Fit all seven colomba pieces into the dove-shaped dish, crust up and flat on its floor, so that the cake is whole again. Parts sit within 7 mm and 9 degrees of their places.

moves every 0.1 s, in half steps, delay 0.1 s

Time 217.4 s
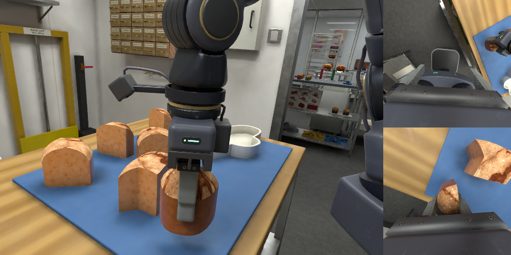C518 R504550318500600500503500600043e551435340 L544496270500600500460500592110e615427237

R513430573500518498500
R516454591500520500500
R519476599500522500500
R519492605500524500500
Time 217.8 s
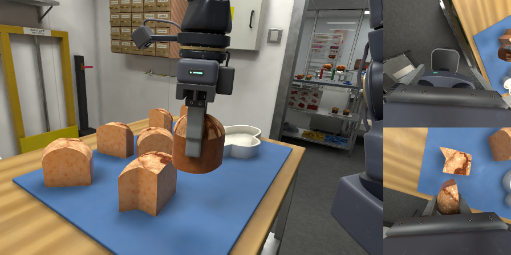C518 R506537335500600500516500599043e563430354 L544496270500600500460500592110e615427237

R519504607502526500500
R519512605502526500500
R517514605500524500500
R517516605500524500500
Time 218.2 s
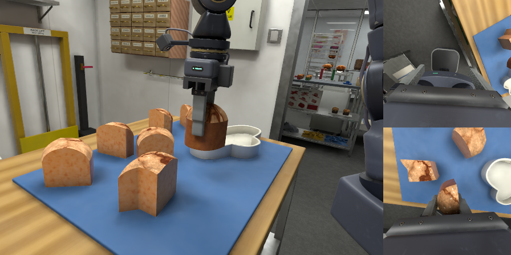C518 R509538355500600500532500595043e570430362 L544496270500600500460500592110e615427237

R519518605502524500500
R519520605502524500500
R517520601500522500500
R517520599500522500500
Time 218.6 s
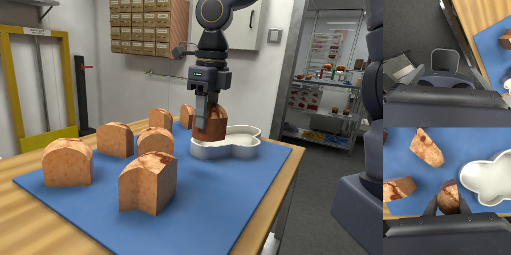C518 R513543381501600500550500586043e568431364 L544496270500600500460500592110e615427237

R516522593502522500500
R513522569502518500500
R509520544502512502500
R507510520
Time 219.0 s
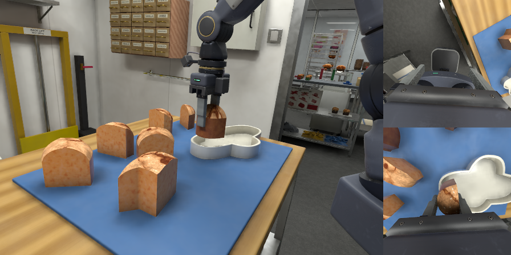C518 R515548398501600500562500578043e560434365 L544496270500600500460500592110e615427237

R504500506
R502496500500500500500
hold
hold
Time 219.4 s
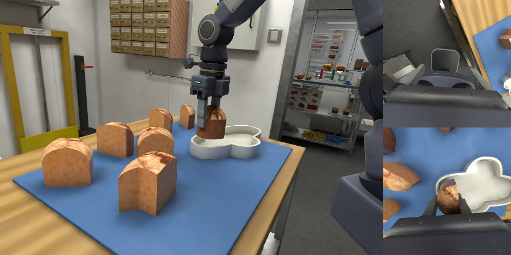C518 R515549400500600500563500577043e559435366 L544496270500600500460500592110e615427237

R504498498
hold
R504502498
R502512498
